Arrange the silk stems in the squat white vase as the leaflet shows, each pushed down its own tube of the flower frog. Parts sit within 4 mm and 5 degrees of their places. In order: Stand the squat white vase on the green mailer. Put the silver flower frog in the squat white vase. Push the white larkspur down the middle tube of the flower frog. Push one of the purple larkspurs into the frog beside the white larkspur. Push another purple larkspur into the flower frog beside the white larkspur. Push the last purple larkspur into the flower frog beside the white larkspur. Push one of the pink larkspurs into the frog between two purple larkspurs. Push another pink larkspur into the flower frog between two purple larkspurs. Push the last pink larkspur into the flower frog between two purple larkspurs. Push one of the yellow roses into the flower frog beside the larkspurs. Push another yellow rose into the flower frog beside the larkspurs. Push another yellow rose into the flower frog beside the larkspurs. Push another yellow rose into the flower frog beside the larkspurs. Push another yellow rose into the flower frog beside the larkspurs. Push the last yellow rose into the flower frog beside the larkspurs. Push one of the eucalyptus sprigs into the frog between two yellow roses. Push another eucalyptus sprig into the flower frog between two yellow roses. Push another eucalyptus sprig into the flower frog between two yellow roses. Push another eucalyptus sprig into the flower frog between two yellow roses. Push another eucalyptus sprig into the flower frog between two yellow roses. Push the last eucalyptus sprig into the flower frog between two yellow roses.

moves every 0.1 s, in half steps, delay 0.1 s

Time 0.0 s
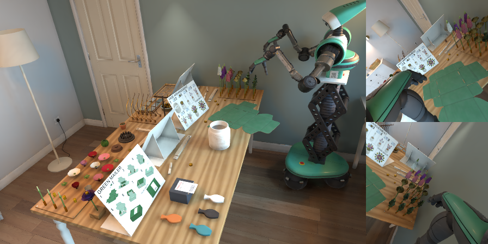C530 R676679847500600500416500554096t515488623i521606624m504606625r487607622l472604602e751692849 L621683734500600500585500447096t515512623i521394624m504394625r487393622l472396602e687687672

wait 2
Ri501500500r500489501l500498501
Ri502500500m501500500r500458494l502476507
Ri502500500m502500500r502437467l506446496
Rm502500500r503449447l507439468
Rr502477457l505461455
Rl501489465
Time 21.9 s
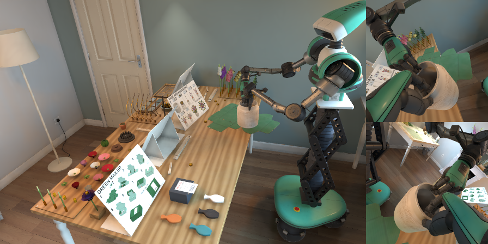C530 R596723706500600500490500401002t513540624i520557625m506557625r490543556l478542551e676682740 L592723674500600500490500400003t515463624i523445626m507445625r490457556l478458551e638689588

B500455518
Ri499485493m499479487 B499452518
Rt503538478i497488495 Li494520491 B499450519
B499448521
B499446522
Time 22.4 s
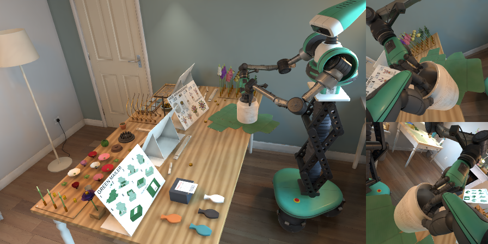C530 R598723722500600500496500400003t513540624i525557625m506557625r490543556l478542551e676683759 L595723690500600500497500400003t516463624i526445626m507445625r490457556l478458551e646689605

B499444522
Rt504537478 B499443522
B499443523
B499443523
B499443522
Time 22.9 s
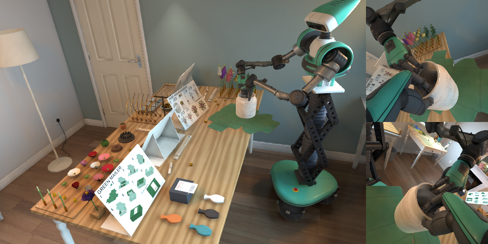C530 R598723744500600500505500400003t513540624i525558625m506557625r490543556l478542551e672683791 L599723712500600500506500400003t516463624i526445626m507445625r490457556l478458551e658689635

B499445521
Rt505537478i496487495 B500446521
B500448521
B499450520
Ri498485494 B499453519
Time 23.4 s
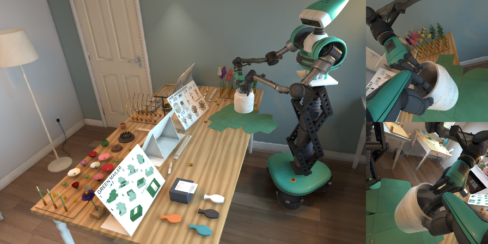C530 R596723764500600500514500401003t513540624i523558625m506557625r490543556l478542551e666682816 L600723732500600500514500401003t516463624i526445626m507445625r490457556l478458551e665689659

Lt504462479i493520490m498516491 B499455518
B499459516
B499463514
Rt506537478i496486494 B499467513
B499471512
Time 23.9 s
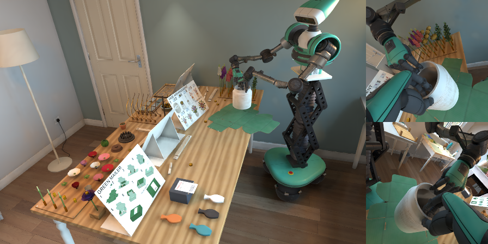C530 R594723778500600499519499402003t514540624i525558625m506557625r490543556l478542551e662682832 L600723747500600500520500402003t516463624i527445626m504445625r490457556l478458551e669689675

B500476510
B500480508
B499485506
B499490504
Lt503462478i492521490m501515492
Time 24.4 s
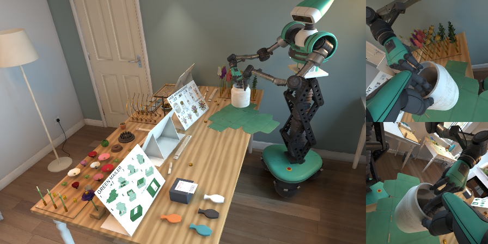C530 R593724787500600499523499403003t514540624i524558625m506557625r490543556l478542551e658682842 L599723755500600500523500403003t516463624i527445626m504445625r490457556l478458551e671689686

hold
hold
Rt507537478i497485494 Li495522489m498516491
hold
hold
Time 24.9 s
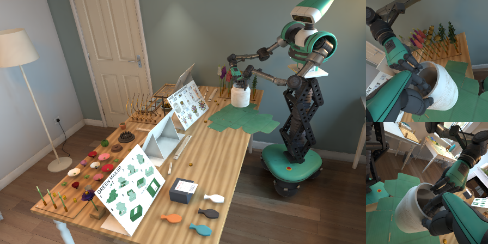C530 R593723787500600500523500403003t514540624i524558625m506557625r490543556l478542551e658682843 L599723755500600500523500403003t516462624i523445626m507445625r490457556l478458551e671689687

R496502502 L496504502
R488514501 L488514503
R480526501 L478526504
R472534502 L470534504
R468542504 L468542506
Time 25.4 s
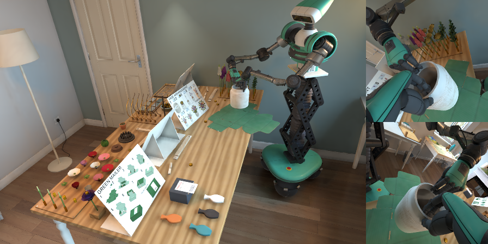C530 R590728788500600500523500403003t514540624i524558625m506557625r490543556l478542551e657682841 L596727756500600500523500403003t516463624i522445626m507445625r490457556l478458551e670688689

R470544504t508538478 L470544506
R480544501 L480542505
R492540499 L492538505
R500530498 L500532502
R504522498 L504524502
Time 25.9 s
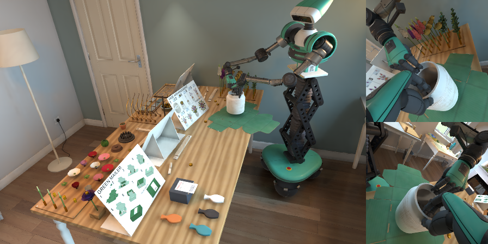C530 R583742789500600500523500403003t514540624i524557625m506557625r490543556l478542551e652681832 L589741757501600500523500403003t516463624i522445626m507445625r490457556l478458551e667687697

R504514498 L504514502
R502510498 L502508502
R502506496 L502506502
R504504496 L502506502
R504504498 L502504502
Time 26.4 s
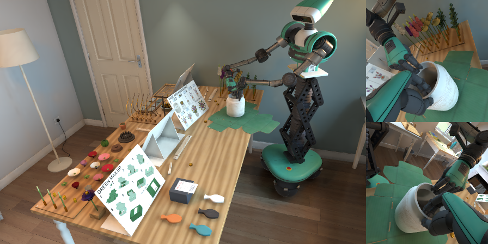C530 R583747789500600500523500403003t514540624i524557625m506557625r490543556l478542551e652681830 L589746757500600500523500403003t516463624i522445626m507445625r490457556l478458551e667687698

R504504498 L502502502
hold
Rt509539477
hold
hold
R504504496t504521491i499493497m499489494 L504506500t501479492i499511496m499508496
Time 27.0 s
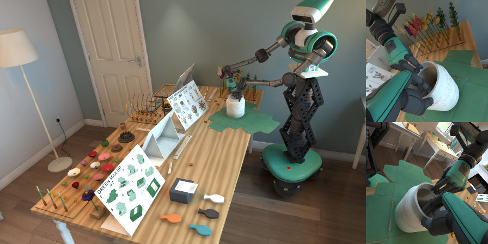C530 R583748789499600500523500403003t515539624i524557625m506557625r490543556l478542551e652681830 L589747757500600500523500403003t515463624i522445625m507445625r490457556l478458551e667687699

Rt499500500i500499500m500499500 Lt500501500i500501500m500501500
Rt500499500i500501500m500501500 Li500499500m500499500
Rt500500499i500502500m501502500 Lt500501500i499498500m500498500
R502504500500500498500t501500499i500503500m500503500 Lt500500499i499497500m500497500
R502502500t501500499i500504500m500503500 Lt501501500i499497500m500497500
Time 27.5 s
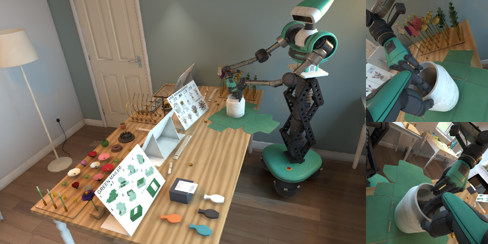C530 R583749789499600500523500403008t514535624i524558625m506558624r490543556l478542551e652681830 L589748757500600500523500403008t515466624i523443626m507443625r490457556l478458551e667687699

Rt501491500i500509501m500509501r500498503l500499503 Lt500507499i500491499m500492500r500502504l500501501
Rt501488500i500509501m500509501r500497504 Lt500510500i501490499m500490500r500501503l501502505
Ri500506500r500498506l501498506 Lt500507500r500502507l500501504
Rt500496500i500502500l501499503 Lr500500504l500501503
Rt500501500l500500503 Li501499501r500500504l500500502
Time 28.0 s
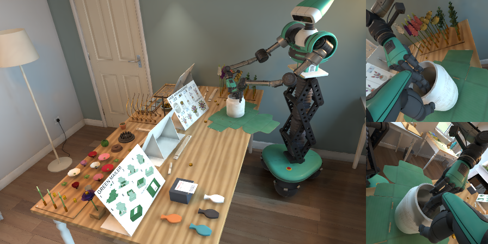C530 R583749788500600500523500403029t515524624i524568625m506568626r490540561l478540555e651681829 L590748757500600500523500403027t515474624i523432625m507433625r490459561l478460555e667688699

Rr500500502l500500502 Lr500500502
R500490500r500500502 L500490500m499499500r500500502l501500502
R500474500r500500502 L500476500
R500462502r500500502l501500501 L500464498r500500502l500500502
R500458506r500500502 L502458496r500501501
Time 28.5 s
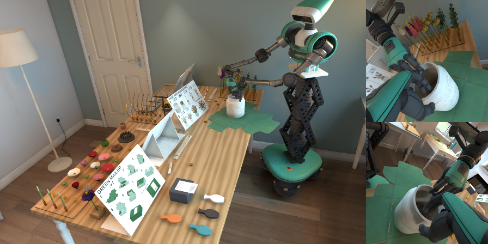C530 R583744789500600500523500403028t515525624i524568625m506568626r490540565l478540558e652681831 L589744757500600500523500403028t515475624i524432626m506431625r490459565l479460558e667687698

R497452518 L505454486r500501501l500500501
R493446537l500499501 L508452469
R491438545500504500500 L511446453500498500500l501501501
R495430540500514500500 L514440441500492500500
R504432522500524500500 L517442437500484498500
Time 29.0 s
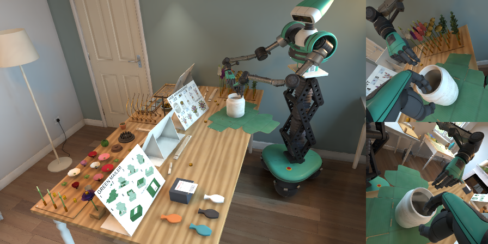C530 R581729797500600500518500402028t515525624i524568625m506568626r490540566l478539559e653679840 L592729747499600500526500403028t515475624i524432626m506431625r490460566l479461560e670688687

R514446495500534498500 L519454438500474498500
R518456477500538498500 L518462445500466500500
R518458471500538500500e528512530 L516468451500464500500
R516458469500540500500 L515470453500464498500
R518460471500540498500 L515472453500464498500
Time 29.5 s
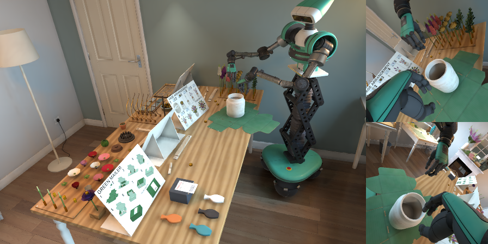C530 R585717793499600500488500401028t515525624i524568625m506568626r490540566l478539560e659681847 L596720734499600500551500414028t515475624i524432626m506431625r490460566l479461560e678689676

R518460471500538498500 L515470453500462498500
R518460471500538500500 L517470453500462500500
R518460471500540500500 L516470451500464500500
R520460470500540500500 L516470451500464500500
R520460468500538500500 L515470453500464498500
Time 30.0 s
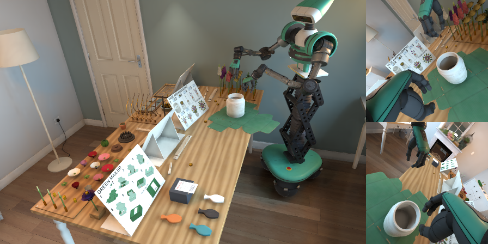C530 R591705783500600500449500414028t515525624i524568625m506568626r490540566l478539560e664684851 L601711719499600501580501439028t515475624i524432626m506431625r490460566l479461560e689690665

R518458469500538500500 L515470455498464498500
R518460471500538498500 L515470453498464500500
R516462473498536498500 L515470453500464500500
R514468475498530500500 L515468453500464498500
R511476481500522500500 L517470453500464498500
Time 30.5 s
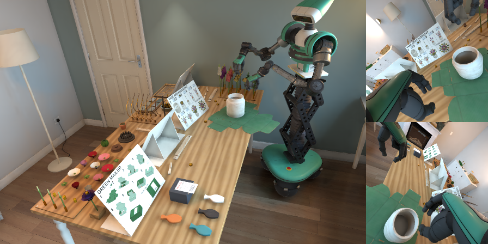C530 R595694776500600499424499435028t515525624i524568625m506568626r490540566l478539560e663685848 L605702706500600501595501470028t515475624i524432626m506431625r490460566l479461560e695689660

R507486489502512500500 L515470455498464500500
L513474457498466500500
L511478465500472498500
R500500502500500500500 L508482475500482498500
L505490486498490500500
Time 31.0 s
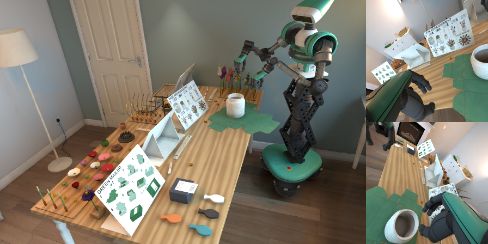C530 R596693774500600500420500440028t515525624i524568625m506568626r490540566l478539560e662684846 L609696697500600501600500496028t515475624i524432626m506431625r490460566l479461560e698688658

L502496494
hold
hold
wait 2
B500502499
B500505498
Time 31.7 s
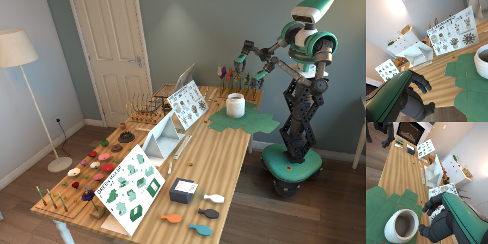C530 R596693775500600500420500440028t515525624i524568625m506568626r490540566l478539560e662684846 L609695695499600500600501499028t515475624i524432626m506431625r490460566l479461560e698687657

B500508498
B500510497
B500513495
B501516494
B501518494
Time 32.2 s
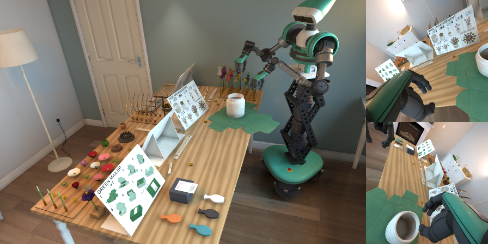C530 R597693770500600500419500441028t515525624i524568625m506568626r490540566l478539560e664684841 L609695691499600500600501497028t515475624i524432626m506431625r490460566l479461560e697687651

B500520493
B500523492
R502498498 B501525491
B501527490
B501530489
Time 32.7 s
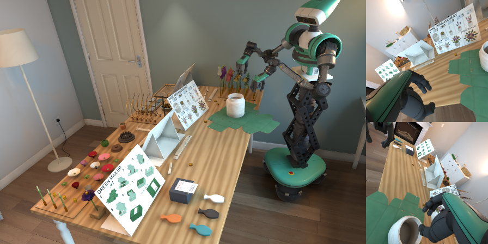C530 R598693761500600500417500444028t515525624i524568625m506568626r490540566l478539560e667684830 L607695681499600500600501494028t515475624i524432626m506431625r490460566l479461560e695687639

B501533489
B501534488
B501536487
B501539486
B501541486
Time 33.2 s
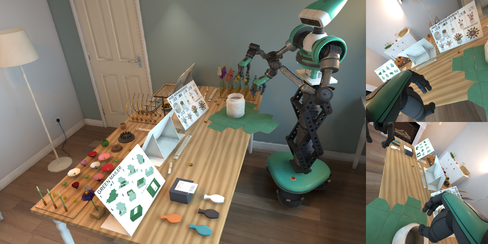C530 R599693747500600500415500448028t515525624i524568625m506568626r490540566l478539560e672684813 L605695667499600500599501489028t515475624i524432626m506431625r490460566l479461560e690687621

B501543485
B501545484
B502546483
B502547483
B502550483
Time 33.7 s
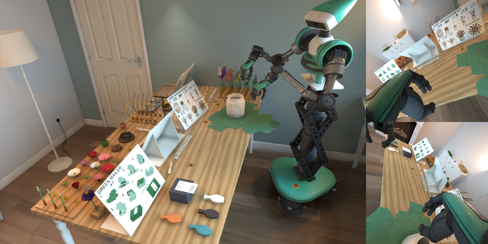C530 R600693730500600500412500453028t515525624i524568625m506568626r490540566l478539560e676684791 L601695650499600500599501483028t515475624i524432626m506431625r490460566l479461560e683687598

B502551482
B502552481
B501554481
B501556481
B502556480
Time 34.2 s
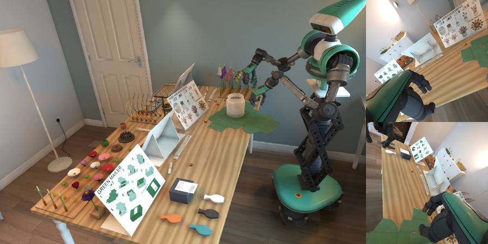C530 R600693709500600500409500459028t515525624i524568625m506568626r490540566l478539560e680684764 L594695629499600500597501476028t515475624i524432626m506431625r490460566l479461560e673687572

B503557480
B502558479
B502559479
B502560479
B502561479
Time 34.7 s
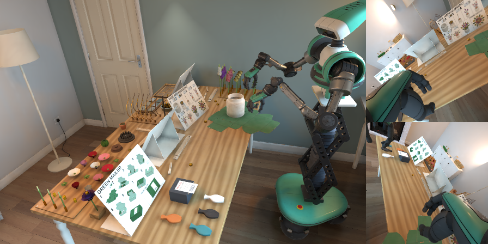C530 R598693689500600500406500466028t515525624i524568625m506568626r490540566l478539560e681684741 L587695609499600500595501470028t515475624i524432626m506431625r490460566l479461560e662687549

B502561478
B503561478
B503562478
B502562478
B502562478
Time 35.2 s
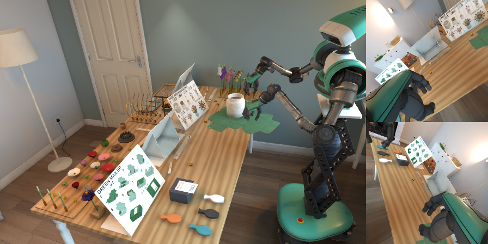C530 R593693663500600500403500475028t515525624i524568625m506568626r490540566l478539560e681684704 L574695585499600500592501461028t515475624i524432626m506431625r490460566l479461560e643687515

B502561478
B502561478
B502561479
B502561479
B502561479
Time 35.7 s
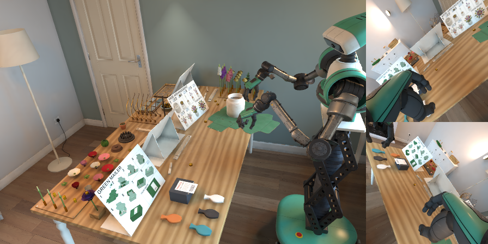C530 R587693640500600500402500483028t515525624i524568625m506568626r490540566l478539560e678684674 L562695563499600500589501454028t515475624i524432626m506431625r490460566l479461560e624687489

B503560479
B503559479
B502558479
B502558479
B502557480
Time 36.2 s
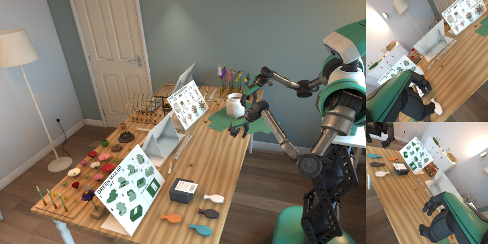C530 R579693618500600500400500491028t515525624i524568625m506568626r490540566l478539560e672684645 L548695544499600500585501447028t515475624i524432626m506431625r490460566l479461560e604687465

B502555481
B502554481
B502553481
B501551482
B501549482
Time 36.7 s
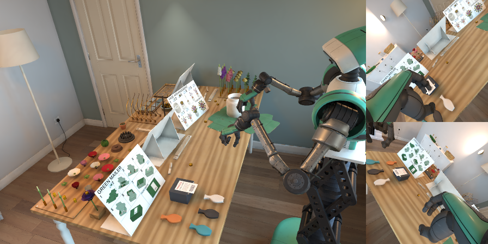C530 R570693599500600500400500498028t515525624i524568625m506568626r490540566l478539560e665684619 L534695527499600500580501441028t515475624i524432626m506431625r490460566l479461560e584687444

B502548483
B502547484
B501545484
B501543484
B502541486
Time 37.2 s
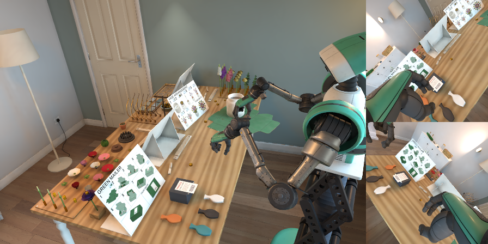C530 R561693583500600500400500504028t515525624i524568625m506568626r490540566l478539560e658684597 L521695514499600500577501436028t515475624i524432626m506431625r490460566l479461560e566687428

B501539487
B501537487
B501535487
B501532488
B501530489
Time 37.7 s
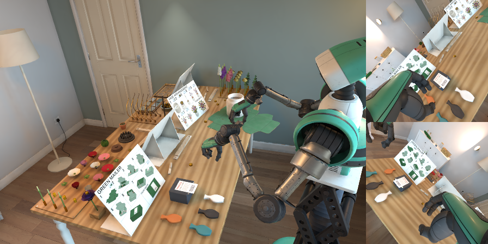C530 R555693572500600500400500509028t515525624i524568625m506568626r490540566l478539560e652684583 L511695505499600500574501432028t515475624i524432626m506431625r490460566l479461560e554687418

B501528490
B500525491
B500523492
B501521493
B501518494
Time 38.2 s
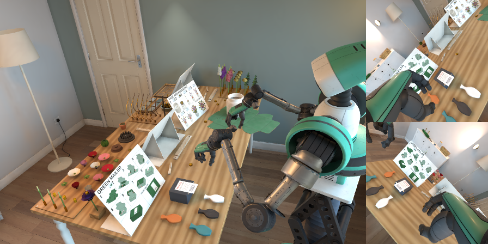C530 R549693564500600500401500512028t515525624i524568625m506568626r490540566l478539560e647684571 L504695498499600500571501430028t515475624i524432626m506431625r490460566l479461560e542687409

B500515495
B500513495
B500511496
B500508497
B500505498
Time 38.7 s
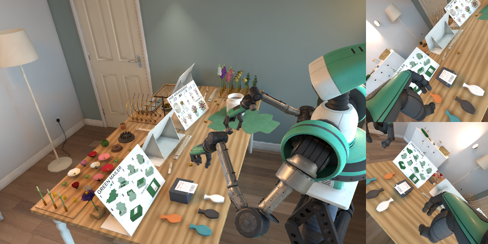C530 R546693559500600500401500514028t515525624i524568625m506568626r490540566l478539560e644684564 L499695494499600500570501429028t515475624i524432626m506431625r490460566l479461560e536687405

hold
hold
hold
hold
hold
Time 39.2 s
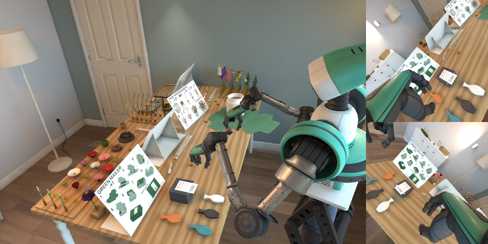C530 R546693559500600500401500514028t515525624i524568625m506568626r490540566l478539560e643684563 L499695494499600500570501428028t515475624i524432626m506431625r490460566l479461560e535687404

hold
hold
B499502499
B498504498
B498505496
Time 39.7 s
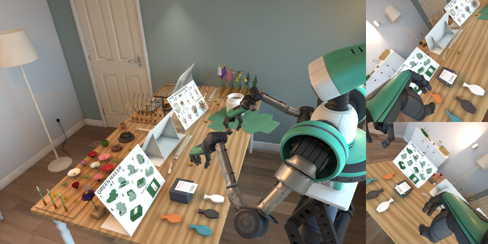C530 R546693559500600500401500514028t515525624i524568625m506568626r490540566l478539560e643684562 L499695494499600500570500428028t515475624i524432626m506431625r490460566l479461560e534687403

B498507495
B496509494
B495510494
B495512493
B495514491
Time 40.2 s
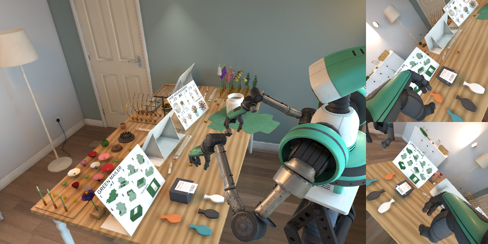C530 R547693555500600500401500516028t515525624i524568625m506568626r490540566l478539560e644684558 L498695491499600500568501427028t515475624i524432626m506431625r490460566l479461560e532687401

B494516489
B493517489
B492519488
B491521487
B491522486
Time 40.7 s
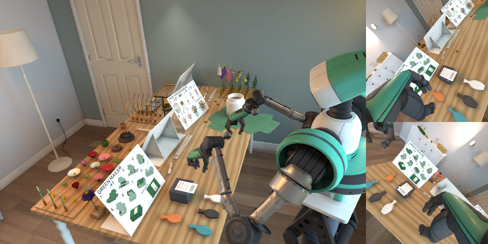C530 R547693548500600500402500521028t515525624i524568625m506568626r490540566l478539560e645684545 L496695487499600500565501424028t515475624i524432626m506431625r490460566l479461560e525687394

B491524485
B490526484
B489527483
B489528482
B488530481
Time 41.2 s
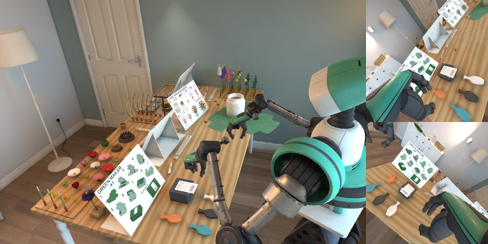C530 R548693539500600500404500526028t515525624i524568625m506568626r490540566l478539560e645684533 L493695481499600500560501420028t515475624i524432626m506431625r490460566l479461560e518687387

B487531480
B487532479
B487534478
B486536477
B485537477
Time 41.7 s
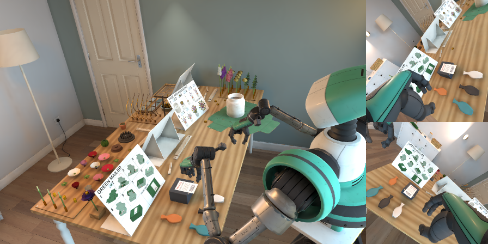C530 R548693527500600500406500534028t515525624i524568625m506568626r490540566l478539560e644684513 L489695473499600500554501416028t515475624i524432626m506431625r490460566l479461560e507687378

B485537476
B485538475
B484540474
B484541474
B484542474
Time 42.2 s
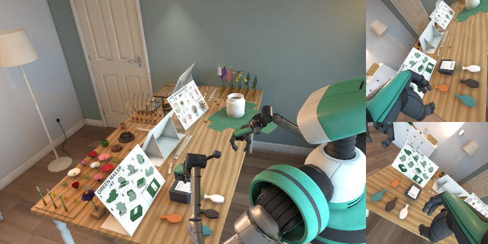C530 R547693510500600500410500544028t515525624i524568625m506568626r490540566l478539560e640684484 L482695463499600500545501410028t515475624i524432626m506431625r490460566l479461560e488687366

B483543473
B483544472
B483545471
B482546471
B481546471
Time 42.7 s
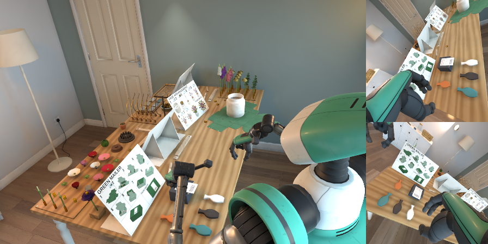C530 R543693493500600500415500553028t515525624i524568625m506568626r490540566l478539560e633684457 L473695453499600500535501406028t515475624i524432626m506431625r490460566l479461560e470687356

B482547470
B482548469
B481548469
B481548469
B481549469
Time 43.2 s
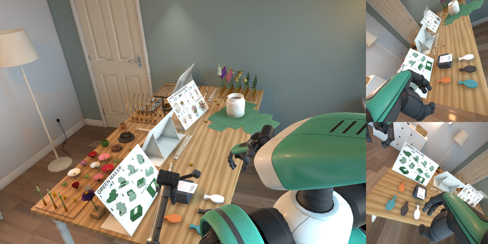C530 R537693475500600500422500563028t515525624i524568625m506568626r490540566l478539560e623684430 L464695444500600500524501403028t515475624i524432626m506431625r490460566l479461560e449687348

B481550469
B481550469
B481550468
B480550468
B480550468
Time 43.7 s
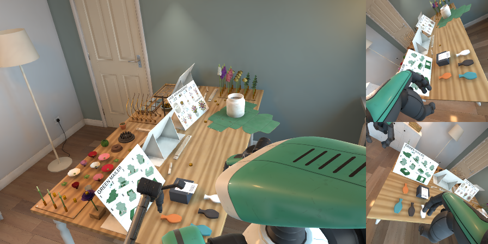C530 R530693460500600500429500571028t515525624i524568625m506568626r490540566l478539560e612684408 L453695436500600501513501401028t515475624i524432626m506431625r490460566l479461560e430687343

B481550468
B481551468
B480551468
B480550468
B481550468
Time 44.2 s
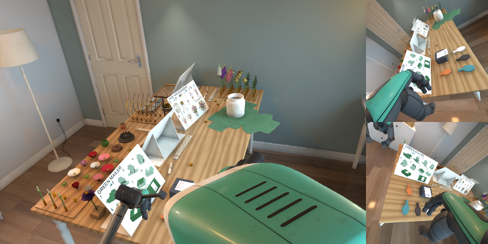C530 R518693441500600500439500579028t515525624i524568625m506568626r490540566l478539560e591684376 L439695428500600501500501400028t515475624i524432626m506431625r490460566l479461560e402687339

B481550468
B481549469
B481549469
B481549469
B481548470
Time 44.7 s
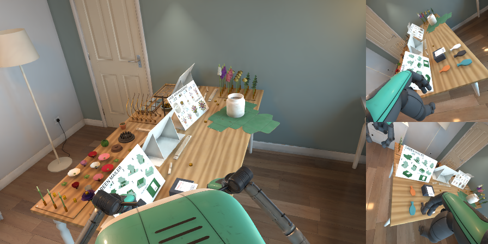C530 R508693428500600500448500586028t515525624i524568625m506568626r490540566l478539560e575684358 L428695423500600501489501401028t515475624i524432626m506431625r490460566l479461560e383687338

B482547470
B482547470
B482546471
B482545471
B483545471
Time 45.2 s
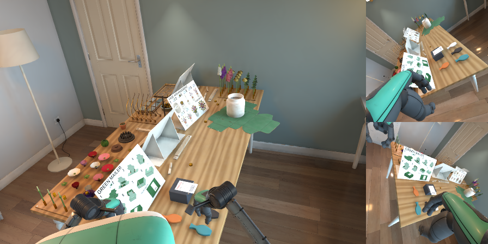C530 R495693415500600500458500591028t515525624i524568625m506568626r490540566l478539560e553684337 L415695420500600501478501403028t515475624i524432626m506431625r490460566l479461560e361687340

B483544472
B483543473
B484542474
B484541474
B484539474
